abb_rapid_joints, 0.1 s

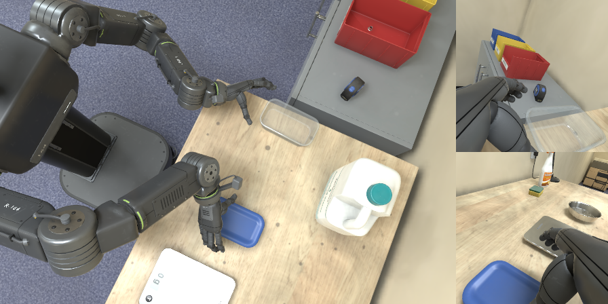R joints 111 -3 -130 81 -98 81 -9, 600 -29 96, 47 9 -88, 18 -98 -1, 81, tips 13 -28 92, 18 107 93, 3 107 93, -11 108 91, -25 102 74. L joints 10 34 -19 123 -21 -81 132, 550 299 83, 88 -14 -45, -15 -99 2, 81, tips 13 22 98, 17 -100 98, 3 -100 99, -11 -101 96, -24 -97 79. Torso joints 742. Camera 594 -37 1042, -8 18 -98, 91 42 1
T_ROB_R: MoveAbsJ [111.2,-3.0,-130.2,80.8,-98.2,80.8,-8.5], vmax, fine, tool0;
T_ROB_R: g_MoveTo 80.6;
T_ROB_R: Set_thumb [12.8,-28.4,92.3];
T_ROB_R: Set_index [17.7,107.1,92.7];
T_ROB_R: Set_middle [3.2,107.4,93.5];
T_ROB_R: Set_ring [-10.6,107.6,90.9];
T_ROB_R: Set_little [-24.7,102.0,73.7];
T_ROB_L: MoveAbsJ [9.8,34.4,-19.3,123.2,-20.6,-80.6,132.2], vmax, fine, tool0;
T_ROB_L: g_MoveTo 80.6;
T_ROB_L: Set_thumb [12.9,21.5,97.7];
T_ROB_L: Set_index [17.3,-100.0,98.1];
T_ROB_L: Set_middle [3.3,-100.5,99.0];
T_ROB_L: Set_ring [-10.6,-100.6,95.8];
T_ROB_L: Set_little [-23.5,-96.7,79.0];
Set_torso [741.9];

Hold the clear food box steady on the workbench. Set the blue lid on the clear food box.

T_ROB_R: MoveAbsJ [107.8,-8.7,-133.9,72.1,-92.8,81.4,-11.5], vmax, fine, tool0;
T_ROB_R: Set_thumb [12.8,-28.5,92.3];
T_ROB_R: Set_little [-24.7,103.0,72.4];
T_ROB_L: MoveAbsJ [3.8,23.3,-14.7,122.7,-31.4,-81.1,126.6], vmax, fine, tool0;
T_ROB_L: Set_thumb [12.9,21.6,97.6];
T_ROB_L: Set_middle [3.3,-101.1,99.0];
T_ROB_L: Set_ring [-10.7,-101.0,95.8];
T_ROB_L: Set_little [-23.2,-97.5,78.1];
